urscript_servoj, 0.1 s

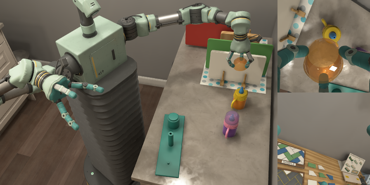R joints 17 102 29 133 -124 61 -59, 440 -344 597, 98 16 -14, 18 -98 12, 142, tips 0 -82 147, 71 41 147, -71 41 147. L joints 92 57 -74 76 -145 127 -36, 556 472 276, 12 7 -99, 99 -12 12, 56, tips 0 36 146, 31 -17 146, -31 -18 146. Torso joints 489. Base. Camera 1033 -629 1259, -53 46 -71, 72 69 -9
servoj([0.3002, 1.7860, 0.4988, 2.3299, -2.1600, 1.0720, -1.0335]) # right
rq_move(0) # right
set_thumb([0.000, -0.082, 0.147]) # right
set_index([0.071, 0.041, 0.147]) # right
set_middle([-0.071, 0.041, 0.147]) # right
servoj([1.6055, 1.0027, -1.2882, 1.3198, -2.5231, 2.2170, -0.6216]) # left
rq_move(155) # left
set_thumb([0.000, 0.036, 0.146]) # left
set_index([0.031, -0.017, 0.146]) # left
set_middle([-0.031, -0.018, 0.146]) # left
set_torso([0.489])
set_base([0.000, 0.000, 0.0000])

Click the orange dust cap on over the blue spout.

servoj([0.3046, 1.7839, 0.4990, 2.3320, -2.1589, 1.0756, -1.0358]) # right
servoj([1.5098, 0.8534, -1.2998, 1.0404, -2.4720, 2.1288, -0.6864]) # left
rq_move(182) # left
set_thumb([0.000, 0.020, 0.141]) # left
set_index([0.012, -0.006, 0.139]) # left
set_middle([-0.012, -0.007, 0.139]) # left
set_base([0.000, 0.000, -0.0004])
